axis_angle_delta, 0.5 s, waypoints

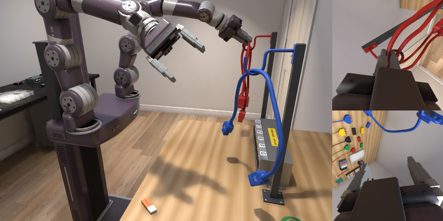R 475 -279 439, 79 -35 -51, 62 44 65, 94. L 631 254 443, 79 29 -54, -62 36 -70, 10. Base. Camera 603 -839 540, -29 88 -37, 95 30 -3

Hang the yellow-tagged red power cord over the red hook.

right position: -0.1 -0.1 0.0; rotation: 0.44 0.07 0.90 0.3
left position: 0.1 -0.2 -3.2; rotation: 0.99 -0.10 -0.08 3.8; gripper: 3.0
base: 0.0 0.0 0.0
